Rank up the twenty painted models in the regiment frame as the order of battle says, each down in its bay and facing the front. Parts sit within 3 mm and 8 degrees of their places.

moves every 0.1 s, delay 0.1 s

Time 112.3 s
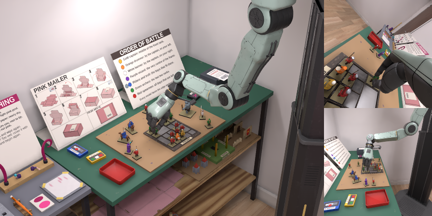C533 R494827705480597511425492434001t520541648i522569650m508555576r486552567e570751653

R500500500500499500500t500503499i500497499
Rt500499500i500501500
hold
Rt500499500i500501500
Ri500501500
R500499500
R499492500t500498500i499502500
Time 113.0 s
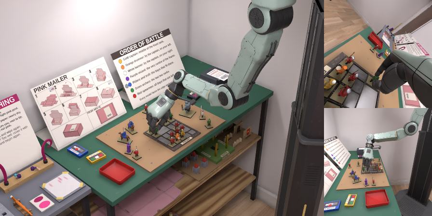C533 R494827705480597511426492433004t519539648i522571650m508555576r486552567e570751653

R498483501501500500500
R490476504502502502500t500498500i499503500m500500502r500499502
R479474507503504503500i500503500m500499504r501497507
R466482512504505504500m500498509r501497508
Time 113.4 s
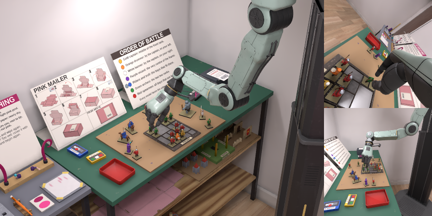C533 R492820706479597513425493434007t519537648i521573650m508555576r486552568e571751652

R457493517506507506500i500502500m500499505r501498508
R455499518507507507500t500499501m500499507r500500506
R458500516507507506500m500500506r500500504
R468500512506505505500m500499504
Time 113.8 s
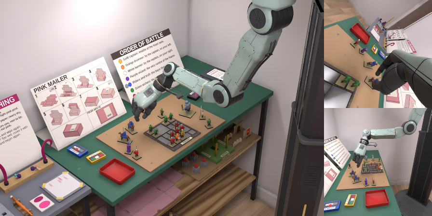C533 R475816713474594523420492441008t519537648i521576650m508553584r487548578e564748656

R480500507504503503500m499500503
R491500504502502502500
hold
hold
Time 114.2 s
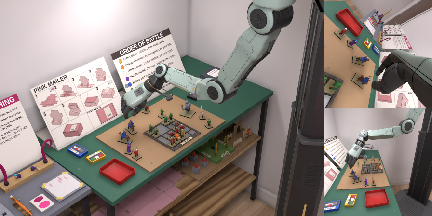C533 R465815717471591530417492445009t519536649i521576650m508552589r487548579e559746658

hold
R500507500
R500514500
R500519500
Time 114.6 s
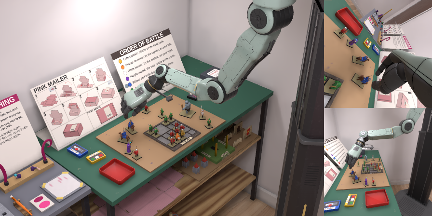C533 R465817717471591530417491445009t519536649i521576650m507552589r487548579e559746658

R500520500
R500516500
R500510500
R501505499
